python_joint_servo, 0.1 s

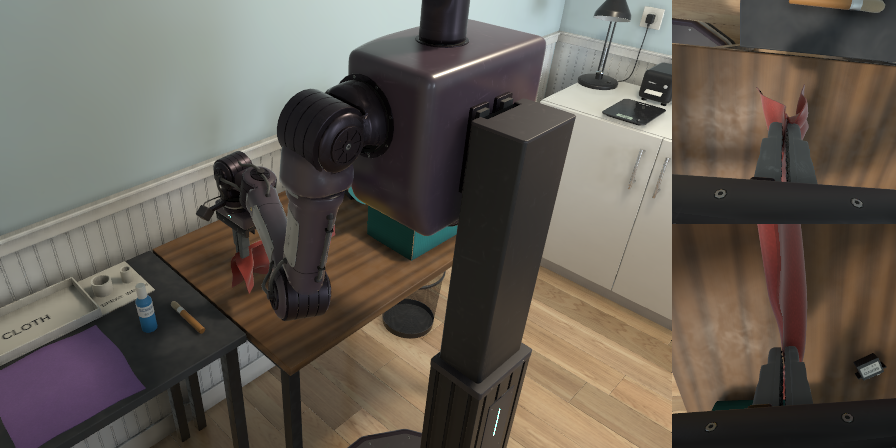R joints 4 -9 -6 97 -35 -105 130, 451 -101 926, 0 0 -100, 100 3 0, 2. L joints 3 6 -21 102 29 -104 -95, 443 151 926, 0 -1 -100, 100 3 0, 4. Torso joints 871. Base. Camera -505 721 1720, 62 -56 -55, -67 -74 0
right.servo_j([0.073, -0.152, -0.110, 1.693, -0.613, -1.829, 2.262])
right.gripper.move(0.002)
left.servo_j([0.056, 0.103, -0.369, 1.782, 0.500, -1.822, -1.663])
left.gripper.move(0.004)
torso.move(0.871)
base.move(0.000, 0.000, 0.000)

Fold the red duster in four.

right.gripper.move(0.000)
left.gripper.move(0.006)
